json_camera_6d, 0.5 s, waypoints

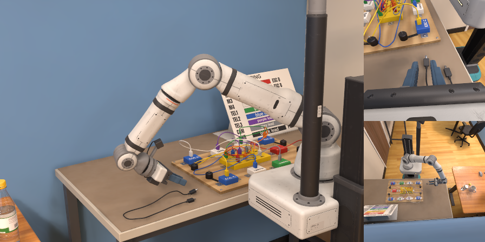R -4 203 1707, 79 39 48, 41 25 -88, 24. Base. Camera 1576, -3 -96 -29
{"arm": {"position": [-0.004, 0.203, 1.707], "rotation": [0.460, -0.887, -0.037, 0.410, 0.250, -0.877], "gripper": 0.024}, "base": [0.000, 0.000, 0.000]}

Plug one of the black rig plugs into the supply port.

{"arm": {"position": [0.026, 0.241, 1.728], "rotation": [0.480, -0.875, -0.062, 0.374, 0.269, -0.888], "gripper": 0.024}, "base": [0.000, 0.000, 0.000]}
